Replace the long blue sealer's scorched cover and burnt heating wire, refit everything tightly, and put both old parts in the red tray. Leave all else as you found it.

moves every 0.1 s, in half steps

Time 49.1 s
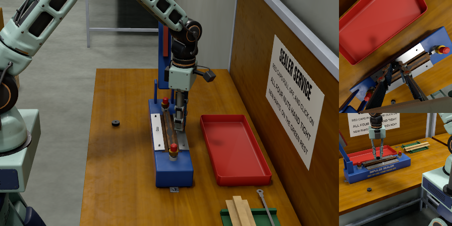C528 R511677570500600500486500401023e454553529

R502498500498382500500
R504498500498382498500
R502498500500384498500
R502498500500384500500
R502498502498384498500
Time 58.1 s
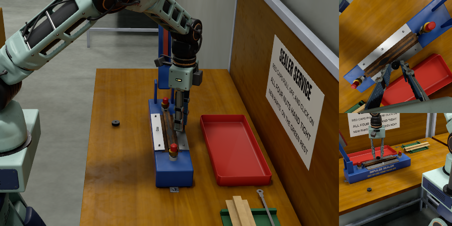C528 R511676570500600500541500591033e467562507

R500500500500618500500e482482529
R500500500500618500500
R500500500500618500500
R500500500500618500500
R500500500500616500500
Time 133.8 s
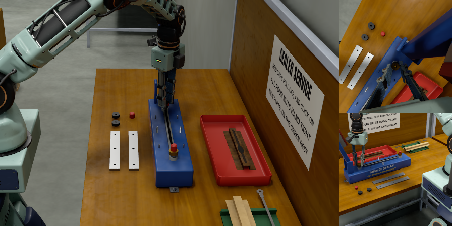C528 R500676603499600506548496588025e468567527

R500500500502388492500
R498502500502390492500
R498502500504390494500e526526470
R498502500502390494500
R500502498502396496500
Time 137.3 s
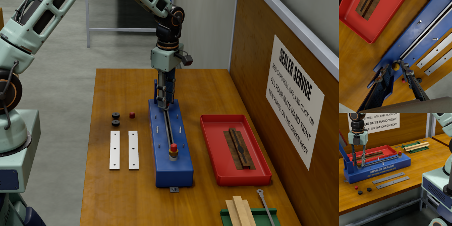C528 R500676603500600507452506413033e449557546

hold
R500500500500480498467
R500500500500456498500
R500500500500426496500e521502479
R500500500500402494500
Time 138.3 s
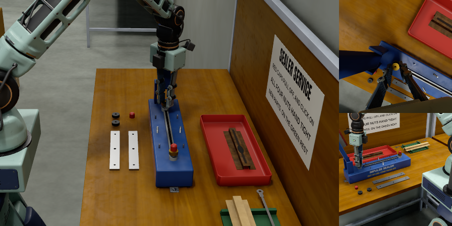C528 R499676603499600506582504443023e457560537

R500500500502390492500
R500500500500388492500
R500500500500388492500e528518472
R500500500500388492500
R500500500500390492500
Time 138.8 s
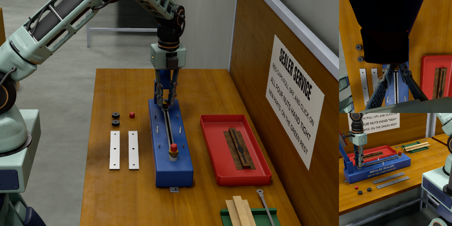C528 R499676603498600506590499543023e465564530

R500500500502388492500
R500500500502390492500
R500500500504388492500
R500500500504388492500
R500500500504390492500
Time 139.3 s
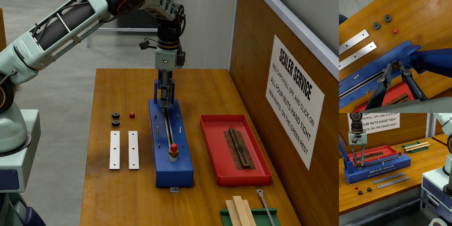C528 R499675604499600505508495600023e471570525

R500500500504390492500
R500500500504388492500e524526473
R500500500502396494500
R500500500502436498500
R500500500502476500500
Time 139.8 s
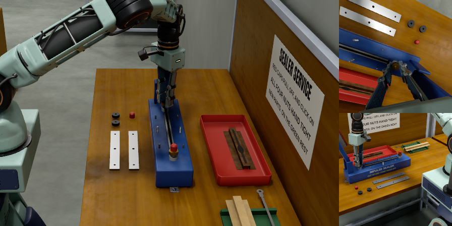C528 R500675604499600506433495574023e476575520

hold
hold
R500500500500520500510
R500498500500542502500
R500498500498572504500
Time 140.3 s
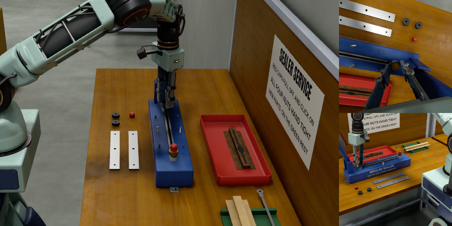C528 R499675603499600507451494587033e475574520

R500500500498596506500
R500500500500606506500
R500500498500610506500
R500500500500608508500e481482517
R500500502500600506500
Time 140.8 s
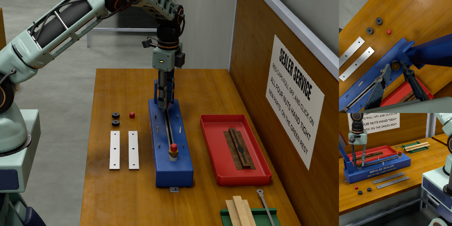C528 R500675603499600507546494588033e469568525

R502500500500562504500
R498500500500524502500
hold
hold
R500500500500480498467
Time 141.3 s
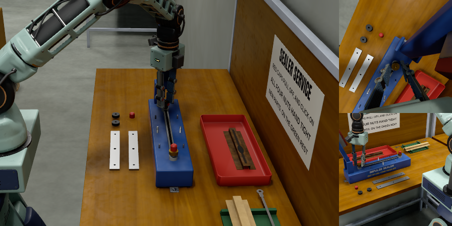C528 R499675603499600507561495579033e468566527

R500500500500456496500
R500500500500428496500
R500500500500406494500
R502498500500396494500
R500498500500390494500e527528476
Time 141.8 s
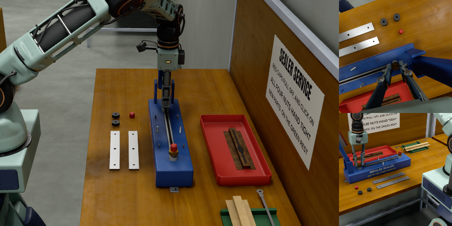C528 R500675604499600506486494599025e472570523

R500498500500390494500
R500498500500400494500
R500498500502438496500
hold
R500500500500496500500
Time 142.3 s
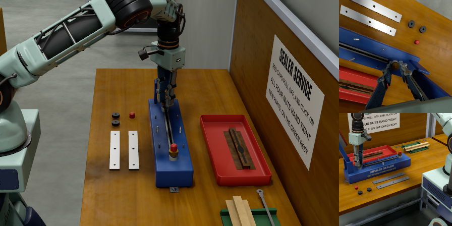C528 R500674603500600507433494574025e476575519

hold
hold
R500488500
R498478498500502500500
R487474491500506500500
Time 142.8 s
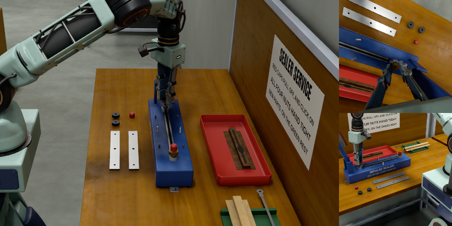C528 R499671603500600507434495575025e475574519

R475474481500512500500
R456478466498516502500
R450480463498522502500
R446486461498530502500
R442492463498542502500e461456480
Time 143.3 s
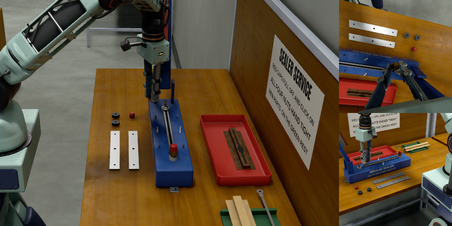C528 R487666594501600506452495587025e468563512

R445510477496566502500e462464504
R454528495496590504500
R469540512496600502500
R479546521498600500500
R486548527498598500500
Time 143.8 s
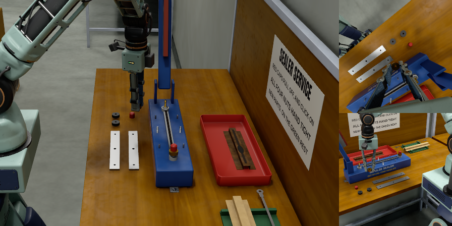C528 R477676595502600502534498594025e459556522

R490544527498590498500
R489540525500586498500
R487538521500580496500
R489534519500570496500
R491532517502564496500
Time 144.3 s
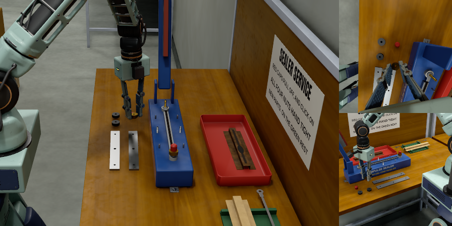C528 R474687601504600498589497546025e456559537

R493528514502560496500
R495524510500552498500
R496522508500542498500
R498522504502536498500
R500516502502524498500
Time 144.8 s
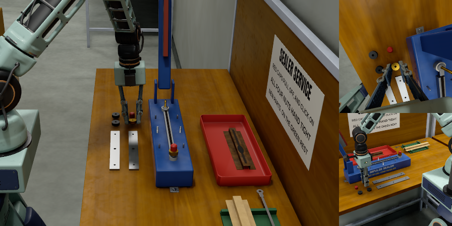C528 R473693604505600497600495505025e453561545

R500512500500512500500
R500506500500504500500
hold
R500502500500500500500
hold
R500502500500500500510
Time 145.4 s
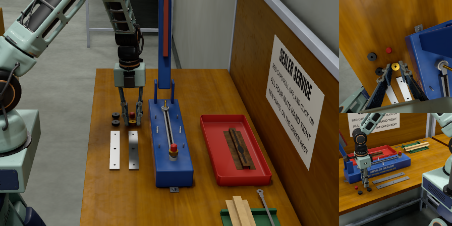C528 R473694604505600496600495502025e453562547

R500502500500500500509
hold
hold
R500496500
R498482500500502500500
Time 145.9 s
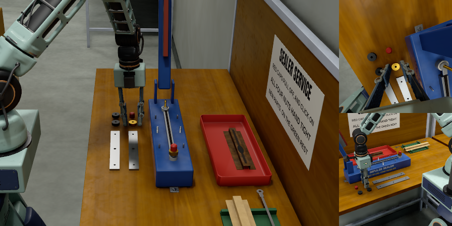C528 R473694604505600496600495502034e453561547

R500464498500510500500
R504446494502528500500
R509436483504548500500
R521444455504562500500
R532460426504572500500
